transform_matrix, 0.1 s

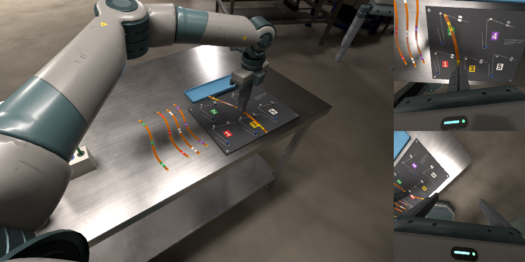R 777 -266 1142, 0 0 -100, 0 -100 0, 128. L 694 41 948, -1 0 -100, 87 -49 -2, 1. Camera 132 23 1428, 63 21 -75, 32 -95 0
right matrix: 1.000 -0.002 -0.002 0.777 -0.002 -1.000 0.000 -0.266 -0.002 0.000 -1.000 1.142; gripper: 0.128
left matrix: 0.489 0.872 -0.015 0.694 0.872 -0.489 0.005 0.041 -0.003 -0.015 -1.000 0.948; gripper: 0.001

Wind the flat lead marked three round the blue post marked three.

right matrix: 1.000 -0.002 -0.001 0.777 -0.002 -1.000 -0.001 -0.265 -0.001 0.001 -1.000 1.142
left matrix: 0.469 0.883 -0.004 0.704 0.883 -0.469 0.000 0.023 -0.002 -0.004 -1.000 0.905; gripper: 0.004
